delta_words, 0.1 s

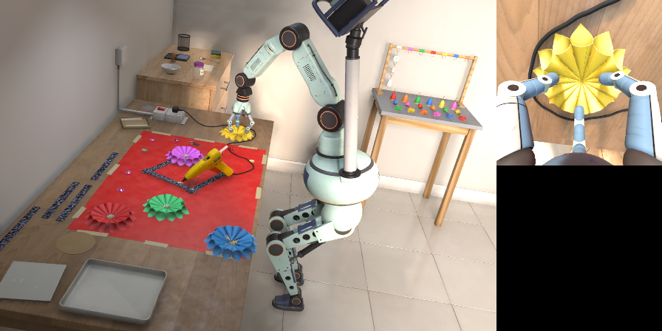R 71 941 2238, -1 100 1, -93 -1 36, 69, tips 0 -43 144, 36 21 144, -37 21 144. Base. Camera 1722, 6 45 89, 99 -13 0

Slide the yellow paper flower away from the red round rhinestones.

R down 2 open 1t500498501i500500500m500500500 B500500500
